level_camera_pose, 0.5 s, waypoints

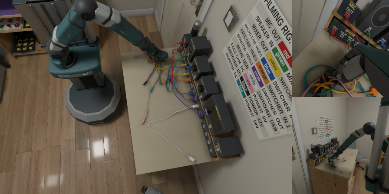R 140 981 677, 2 100 10, 100 -1 -4, 6, tips 15 31 124, 16 61 126, 7 44 74. Base. Camera 996, 3 92 38, 100 -4 0
R535745419502600510600499496006t500500500i500500500m500500500 B500500500

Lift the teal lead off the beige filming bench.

R535746419502600510600498496000t500508500i501490500
